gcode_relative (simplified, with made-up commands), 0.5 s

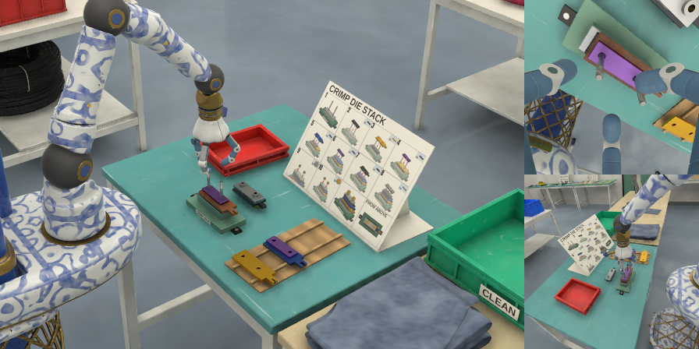R 457 21 142, 0 -1 -100, 10 -100 1, 54, tips 0 -42 144, 27 15 134, -27 16 134. Base. Camera -521 -1468 1279, 51 66 -55, 80 -60 1

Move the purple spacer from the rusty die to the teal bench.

G91 G1 X-1.2 Y8.0 Z-50.9 A0.1 B-0.4 C-5.4 S45.0
M100 (thumb) 0.0 3.8 -4.4
M100 (index) -1.0 -0.1 -0.3
M100 (middle) 1.4 -0.6 -0.1
